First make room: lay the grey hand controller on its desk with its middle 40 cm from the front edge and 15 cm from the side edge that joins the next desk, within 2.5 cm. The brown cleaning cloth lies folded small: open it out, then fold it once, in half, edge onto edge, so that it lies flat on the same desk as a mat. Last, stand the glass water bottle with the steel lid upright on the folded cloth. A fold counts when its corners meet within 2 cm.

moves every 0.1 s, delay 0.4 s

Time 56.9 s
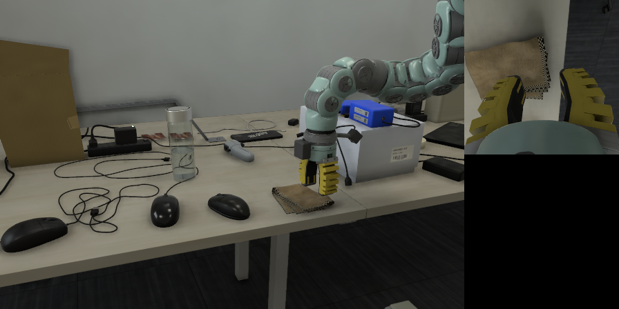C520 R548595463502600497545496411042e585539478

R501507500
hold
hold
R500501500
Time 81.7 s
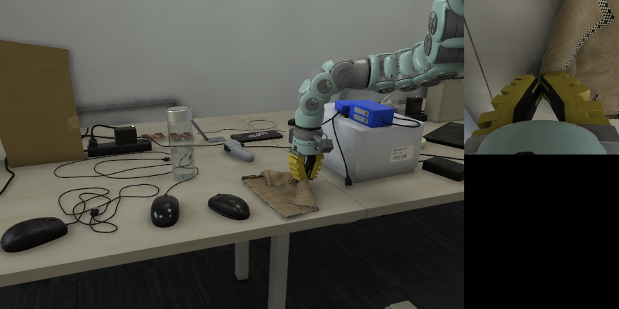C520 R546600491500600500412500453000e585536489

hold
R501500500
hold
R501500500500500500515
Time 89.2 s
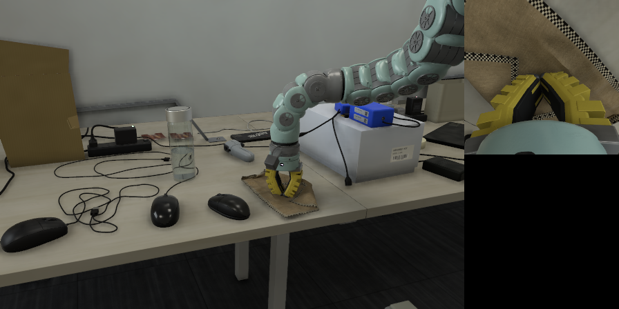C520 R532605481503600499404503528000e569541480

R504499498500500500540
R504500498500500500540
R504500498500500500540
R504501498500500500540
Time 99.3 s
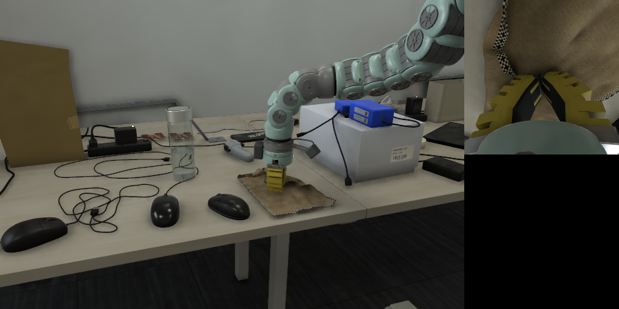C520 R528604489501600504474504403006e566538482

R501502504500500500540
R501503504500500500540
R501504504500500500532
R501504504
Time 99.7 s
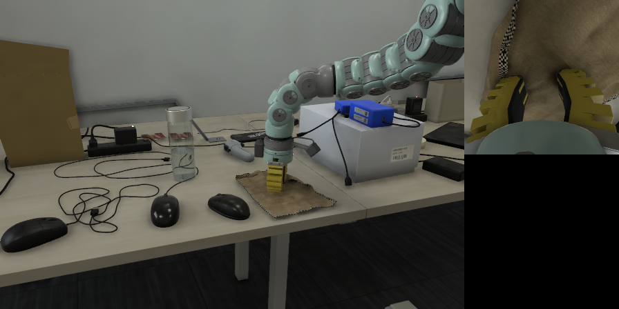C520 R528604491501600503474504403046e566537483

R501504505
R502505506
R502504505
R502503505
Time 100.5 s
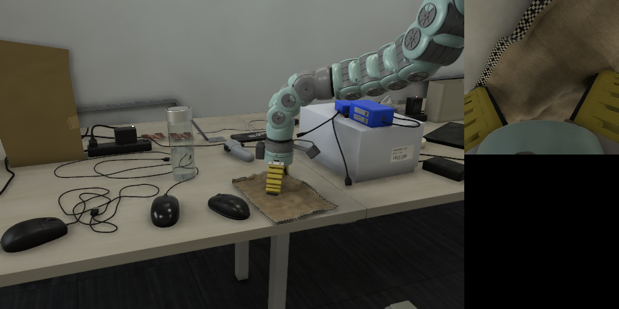C520 R529607495501600503474503403087e565538483

R501469486499494501500
R503475467497488500500
R506483458497484500500
R509487462498484500500
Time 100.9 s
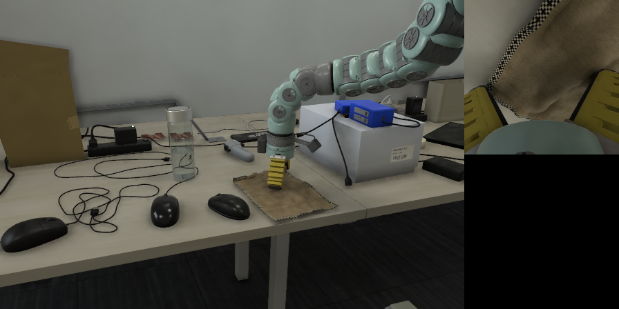C520 R531603499501600503474503403087e566537485

R513489468499483500500
R516489471499481500500
R517490472499479499500
R519491472499479499500e514502493
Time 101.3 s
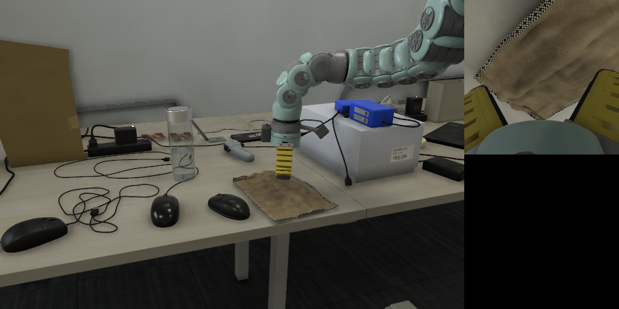C520 R532593487500600501490501401087e572533487

R516492476499482500500e512504492
R513493482499486500500
R507496490500492500500
hold
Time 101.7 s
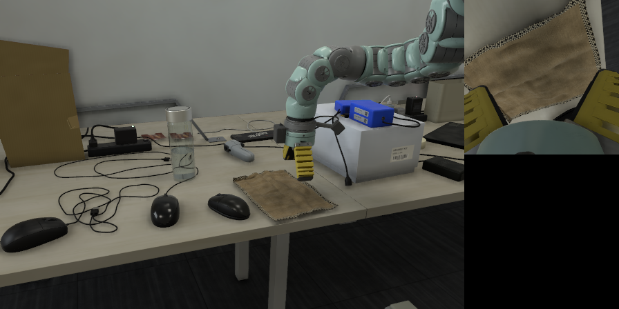C520 R539589475500600501517501401087e577531486

R500500499
hold
hold
hold
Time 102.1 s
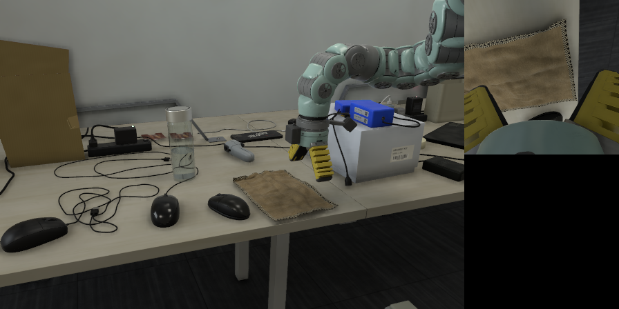C520 R543586469499600500533501406087e582532483

hold
R499504495500499500460
R498509490500497499460
R497513486499496499460
R496515485499496500500
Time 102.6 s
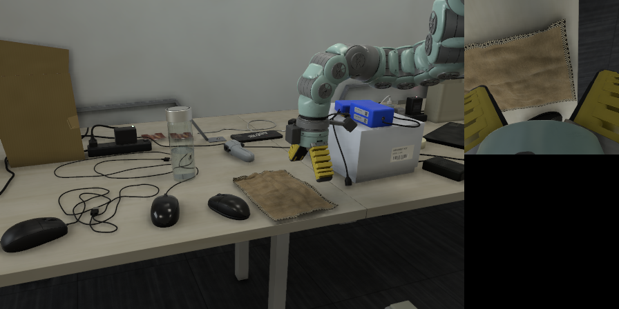C520 R543587469500600500533500405087e582532483

R497515484499497500460
R497516484500497500460
R496516485500496500466
R496516486500496500500
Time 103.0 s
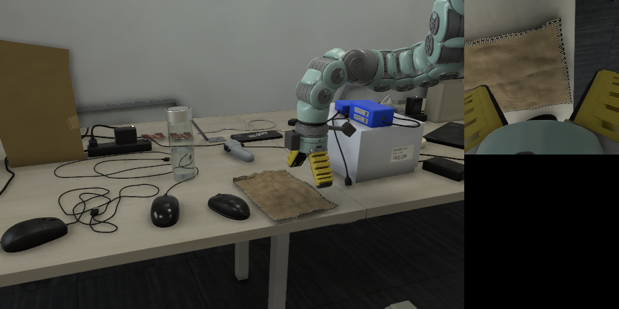C520 R543590466501600500536500407084e580534482

R498515490499497500500
R499515494
R499514497
R499512498
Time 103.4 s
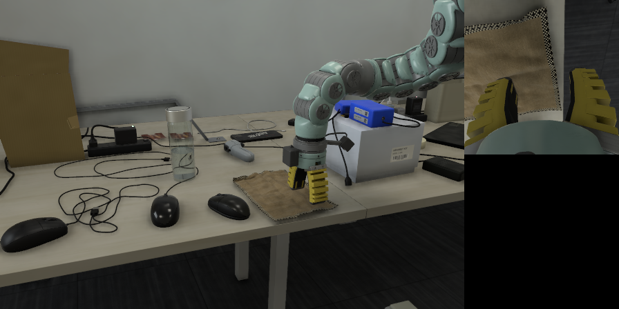C520 R541596460501600499540499408054e577538477

R500507500
hold
hold
R500501500
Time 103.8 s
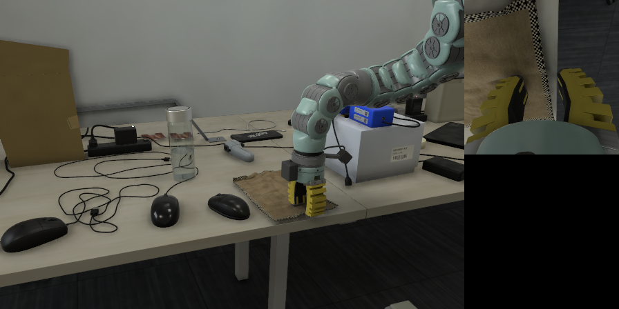C520 R540603457501600498543498410037e576542474

hold
R500501501500500500462
R499501503
R498501506
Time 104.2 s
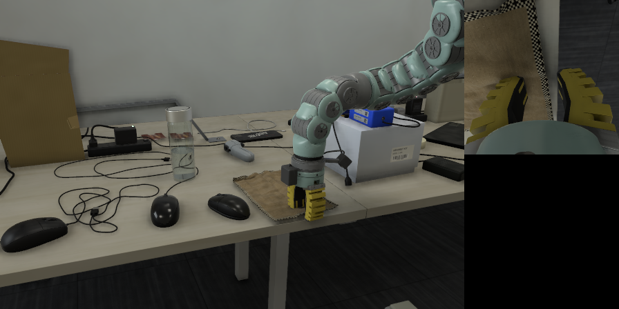C520 R540604457501600499543498410037e576542474

R497501507
R497502507
R497502507
R498502506
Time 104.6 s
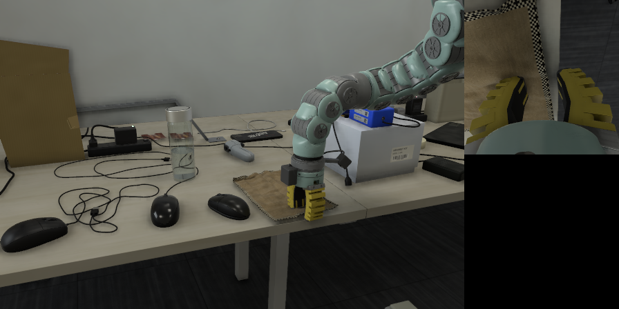C520 R540604457501600499543499410037e576542474

hold
hold
R500501500
hold
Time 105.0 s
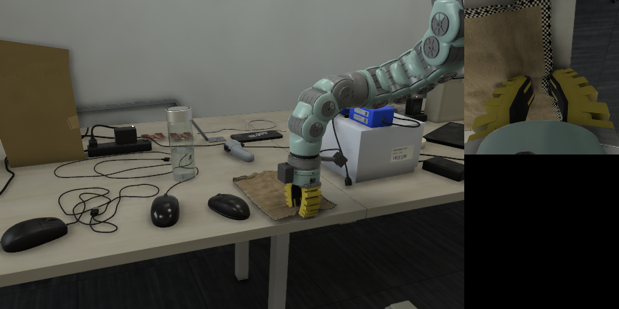C520 R538604460500600499543499410013e575541475

hold
hold
R500494501
R500487502
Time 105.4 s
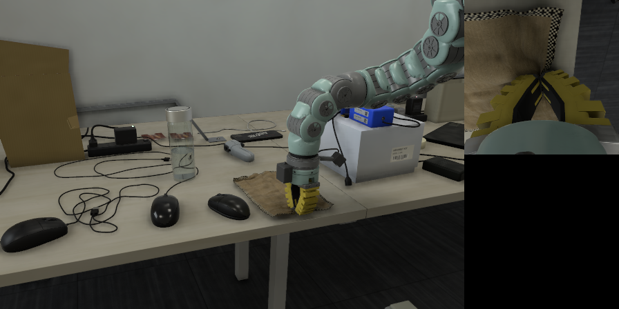C520 R538605461501600499543498410000e575541476

R499483503
R499484503e499490507
R499490501
hold
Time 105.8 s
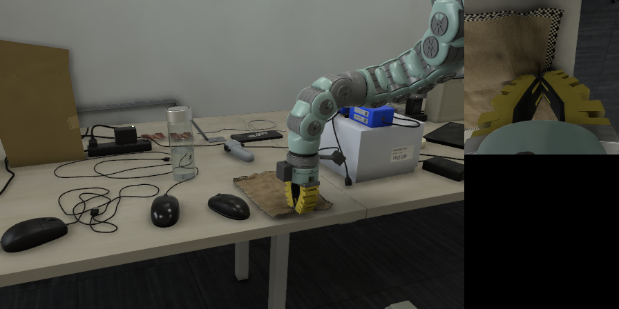C520 R538603461501600499543499410000e575541476

hold
hold
hold
hold
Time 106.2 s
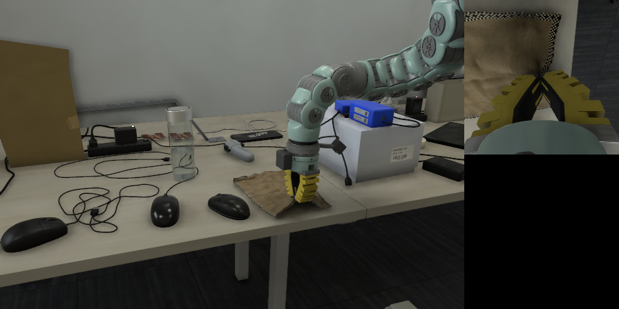C520 R538598462501600499543499410000e575538478

hold
R497496506
R494491513
R490485523502500501500
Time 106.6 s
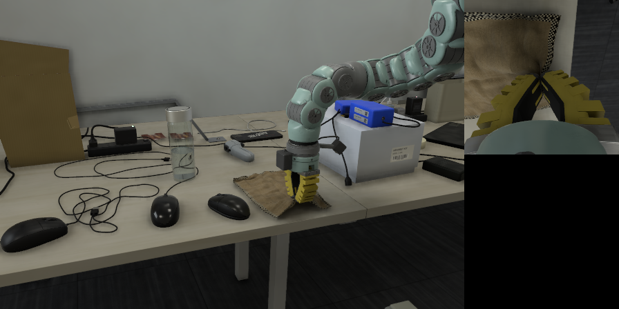C520 R538598462501600499543498410000e575538478

R487482530503500502500
R484483536505500503500
R483488539506500503500
R483495541507499503500
R482500541507499503500
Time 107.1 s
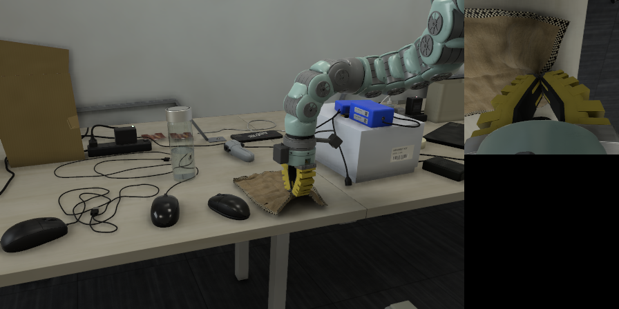C520 R536595466500600499543499410000e574536480

R482508540508500503500e490506500
R483515536508500504500e490512496
R488522528508499504500
R491525521507499503500
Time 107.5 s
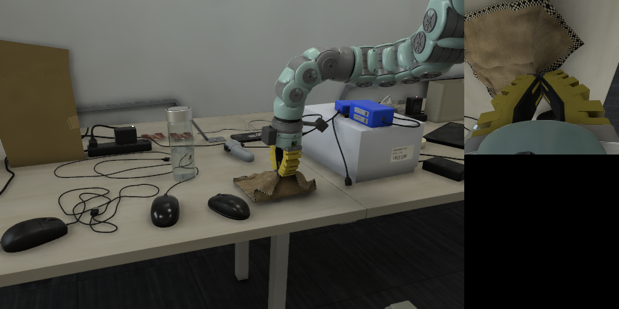C520 R529590482496600507543508410000e571531485

R494523512505499503500
R496518506504499502500
R499510502
R500504500501500501500
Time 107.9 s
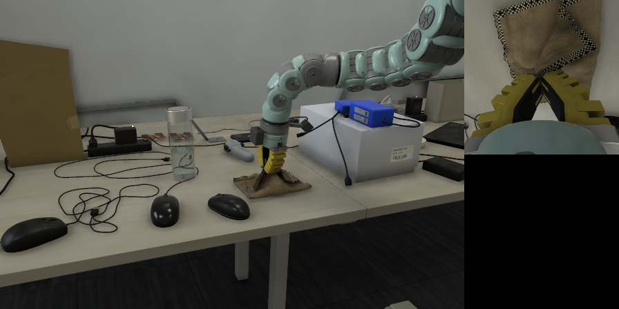C520 R523595496492598517543518411000e567534484

hold
hold
hold
hold
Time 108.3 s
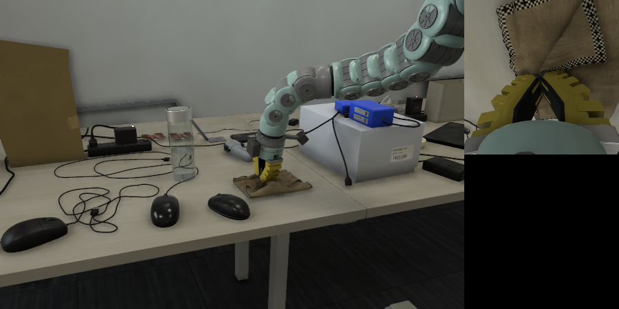C520 R521602500490597522543524413000e564538481

hold
R497500502500500500518
R495500503
R495500503
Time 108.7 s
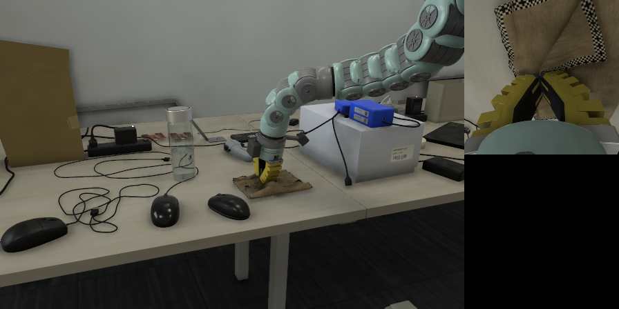C520 R521602500489597522543524413000e565538481

hold
hold
R500499500
R500492500
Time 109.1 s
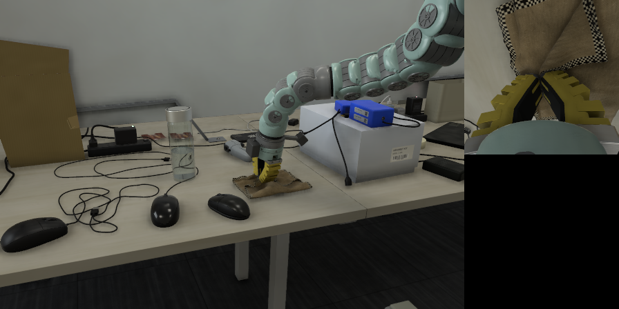C520 R520603501489597522543524413000e564538481

R500484501500501500500
R500480499499504500500
R502482496497508500500
R504487491495512499500
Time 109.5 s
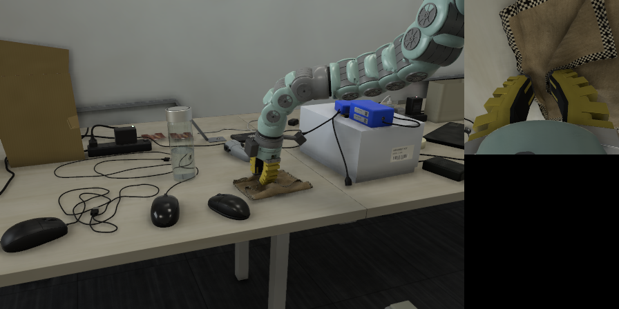C520 R520602501489597522543524413020e563537481

R505491489494516499500
R505493486493519499500
R505494486493520499500
R507495486493519499500
